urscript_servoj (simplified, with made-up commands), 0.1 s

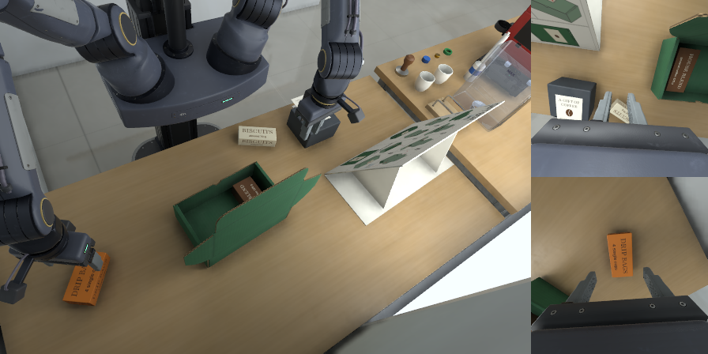R joints 25 33 -1 87 -22 53 21, 468 -434 128, 0 0 -100, -57 -82 0, 80. L joints -21 27 -12 108 -18 51 28, 428 159 182, 0 0 -100, 10 -99 0, 26. Torso joints 508. Base. Camera 766 -285 817, -37 37 -85, 51 85 15
right: servoj([0.4446, 0.5678, -0.0146, 1.5240, -0.3873, 0.9262, 0.3648])
right: rq_move(70)
left: servoj([-0.3705, 0.4641, -0.2115, 1.8809, -0.3182, 0.8910, 0.4930])
left: rq_move(195)
set_torso([0.508])
set_base([0.000, 0.000, 0.0000])

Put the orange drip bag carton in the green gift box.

right: servoj([0.4529, 0.5735, -0.0188, 1.5107, -0.3846, 0.9308, 0.3603])
